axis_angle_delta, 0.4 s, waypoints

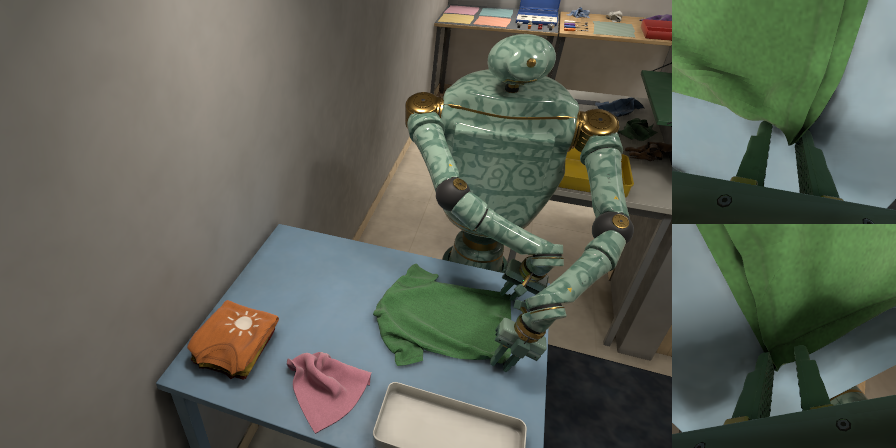R 341 93 29, -20 -29 -93, -7 -95 31, 22. L 601 80 25, 12 -31 -94, 5 95 -31, 24. Base. Camera 1480 -74 1072, -76 -24 -60, -29 96 -2

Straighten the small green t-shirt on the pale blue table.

right position: 0.0 2.5 0.1; rotation: 0.97 -0.24 0.03 11.7
left position: 1.1 2.2 0.2; rotation: 0.85 0.51 -0.13 13.6
